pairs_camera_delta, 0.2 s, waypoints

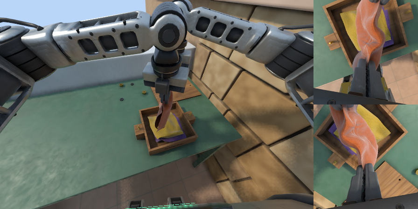R 53 -91 426, -3 70 71, -96 -23 18, 2. L 27 -17 358, 4 58 82, 95 22 -20, 3. Base. Head -4 48. Camera 548, 0 -67 -74

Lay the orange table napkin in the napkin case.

R: position x=+32 y=+25 z=-23 rotation rx=-2.1 ry=+11.8 rz=+14.7 grip=-2 | L: position x=+3 y=+9 z=-8 rotation rx=+0.3 ry=+12.8 rz=+13.8 grip=-3 | base forward=-1 left=+0 turn_left=+0.0 | head pan=+0.1 tilt=+0.0
